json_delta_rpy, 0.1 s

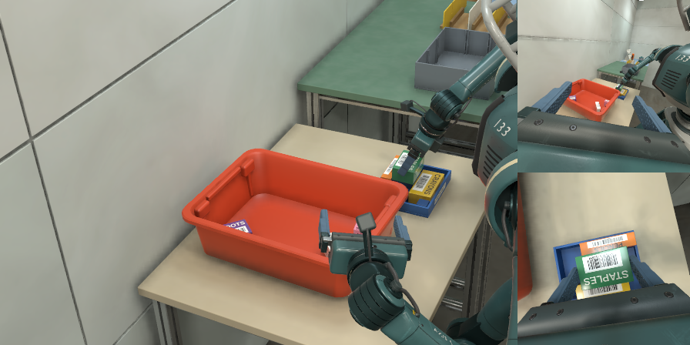R 333 -422 86, 42 -14 -90, -21 -98 5, 88. L 329 323 434, 27 -96 -7, -95 -26 -16, 110. Base. Camera 153 1324 1193, 27 -79 -54, -96 -28 -7

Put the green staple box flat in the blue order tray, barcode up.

{"right": {"position": {"x": 0.2, "y": 0.4, "z": -5.5}, "grip": 0.67}}
